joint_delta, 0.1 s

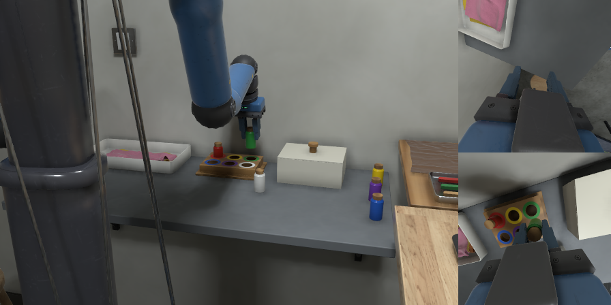R joints 8 15 89 -2 -89 7, 579 -296 924, 25 -7 -97, -26 -96 1, 31. L joints 11 -2 116 4 -103 -100, 452 272 953, 20 -3 -98, -98 -1 -20, 56. Torso joints 775. Base. Camera -855 -387 1360, 94 11 -33, 11 -99 -1

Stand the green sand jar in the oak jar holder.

R502538428514539453490 L500499501500500500500 B500500500
